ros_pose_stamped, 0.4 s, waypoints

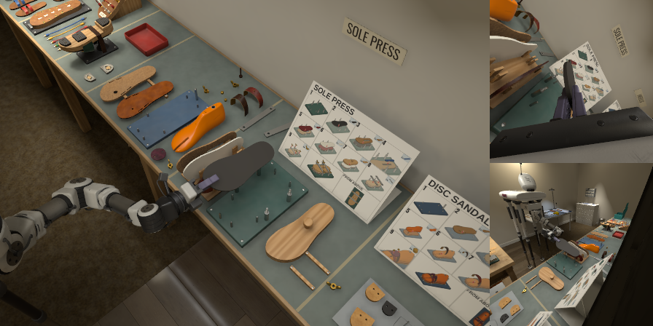R 806 -160 1027, 99 -1 -15, 14 -32 94, 6. Base. Camera 415 -735 2043, 40 44 -80, 73 -68 -1
pose: {position: {x: 0.8064, y: -0.1599, z: 1.0274}, orientation: {x: 0.618, y: 0.438, z: 0.529, w: 0.382}}
gripper: {position: 0.0055}
base: {forward: 0.0000, left: 0.0000, turn_left: 0.000}

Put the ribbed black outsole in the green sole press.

pose: {position: {x: 0.8066, y: -0.2226, z: 0.9404}, orientation: {x: 0.540, y: 0.532, z: 0.459, w: 0.463}}
gripper: {position: 0.0000}
base: {forward: 0.0000, left: 0.0001, turn_left: 0.000}
